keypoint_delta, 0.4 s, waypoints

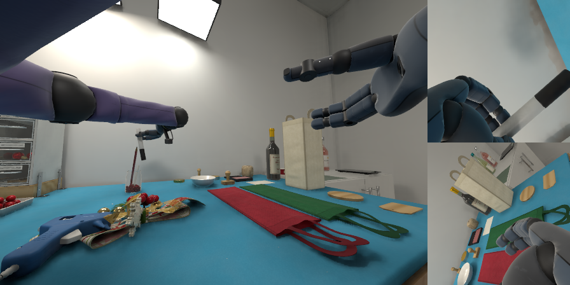R 136 -78 196, -64 7 77, 72 40 57, 83, tips 17 -11 104, 26 92 107, 7 92 107. L -302 -78 588, -97 21 -8, 8 -2 -100, 13, tips 17 -25 105, 26 -53 106, 7 -53 106. Camera 146, 0 -8 100, 100 0 0

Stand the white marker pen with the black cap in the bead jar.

R500500500500500500500500500 L494513505498489508499488483t502484495i500511495m500506498
